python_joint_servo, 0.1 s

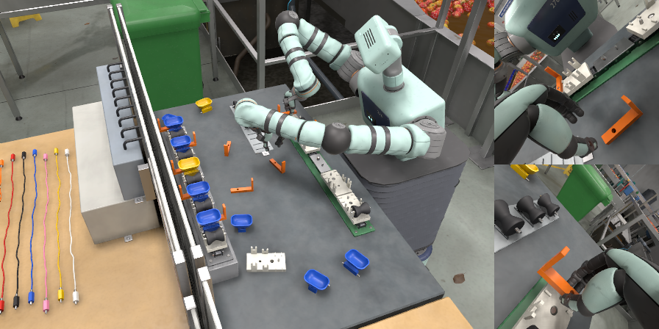R joints 135 63 -101 132 -119 133 -51, 395 -201 920, 0 0 -100, 1 -100 0, 9, tips 13 28 104, 18 49 105, 4 50 105. L joints 119 23 -84 47 -91 134 20, 533 -24 926, 0 0 -100, 97 25 0, 33, tips 13 -16 104, 18 -62 106, 3 -62 105. Torso joints 120. Base. Camera 967 1043 1904, -22 -70 -68, -95 32 -2
right.servo_j([2.364, 1.103, -1.762, 2.309, -2.069, 2.321, -0.890])
right.gripper.move(0.009)
right.move_thumb(0.013, 0.028, 0.104)
right.move_index(0.018, 0.049, 0.105)
right.move_middle(0.004, 0.050, 0.105)
left.servo_j([2.071, 0.397, -1.467, 0.829, -1.581, 2.335, 0.343])
left.gripper.move(0.033)
left.move_thumb(0.013, -0.016, 0.104)
left.move_index(0.018, -0.062, 0.106)
left.move_middle(0.003, -0.062, 0.105)
torso.move(0.120)
base.move(0.000, 0.000, 0.000)

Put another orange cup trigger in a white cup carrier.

right.gripper.move(0.000)
right.move_thumb(0.014, 0.043, 0.099)
right.move_index(0.017, 0.039, 0.101)
right.move_middle(0.004, 0.044, 0.103)
left.servo_j([2.071, 0.398, -1.466, 0.830, -1.581, 2.335, 0.344])
left.move_index(0.018, -0.063, 0.105)
